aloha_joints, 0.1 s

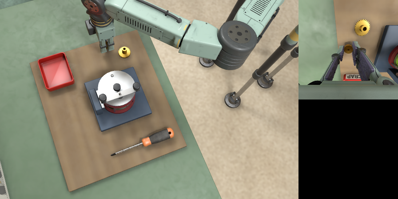R joints -34 101 91 89 -101 -89 -48, 774 -106 829, 0 0 -100, 12 99 0, 23. Torso joints 589. Base. Camera 941 377 1752, -21 -25 -95, -88 48 7
[-0.592, 1.761, 1.591, 1.554, -1.762, -1.557, -0.838, 0.19, 0.589, 0.000, 0.000, 0.000]

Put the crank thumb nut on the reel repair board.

[-0.593, 1.740, 1.603, 1.561, -1.740, -1.543, -0.847, 0.14, 0.589, 0.000, 0.000, 0.000]
